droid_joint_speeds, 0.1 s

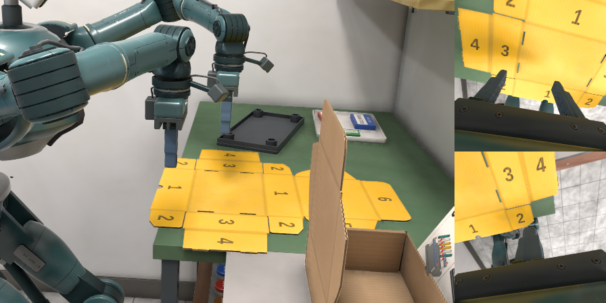R joints 115 50 -97 120 -71 92 -111, 371 -181 932, 1 1 -100, 1 -100 -1, 0. L joints 120 27 -110 94 116 -83 61, 461 97 931, 0 0 -100, 0 -100 0, 80. Torso joints 257. Base. Camera 486 -1195 1293, -1 95 -32, 100 3 5

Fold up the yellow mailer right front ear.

[-0.39, 0.24, -0.20, 0.21, -0.49, -0.29, -0.08, 1.00, -0.32, -0.04, -0.12, 0.04, -0.27, 0.28, 0.06, 0.27, -0.003, 0.000, 0.000, 0.00]
